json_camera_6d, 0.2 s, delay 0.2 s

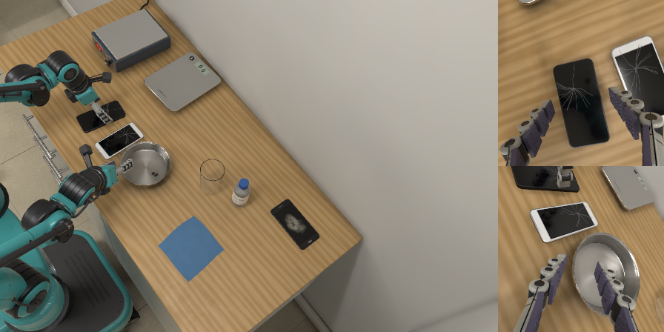R -379 -3 1387, 14 -24 96, 98 -10 -17, 44. L -465 -180 1490, 11 32 94, 53 78 -33, 81. Camera 1330, 13 -46 -88
{"right": {"position": [-0.379, -0.003, 1.387], "rotation": [-0.133, -0.966, -0.221, 0.981, -0.097, -0.169], "gripper": 0.044}, "left": {"position": [-0.465, -0.180, 1.490], "rotation": [0.841, -0.534, 0.085, 0.529, 0.781, -0.332], "gripper": 0.081}}

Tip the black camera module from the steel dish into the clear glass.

{"right": {"position": [-0.328, 0.044, 1.313], "rotation": [0.039, -0.980, -0.196, 0.958, 0.093, -0.272], "gripper": 0.044}, "left": {"position": [-0.445, -0.162, 1.426], "rotation": [0.906, -0.406, -0.116, 0.345, 0.871, -0.349], "gripper": 0.081}}
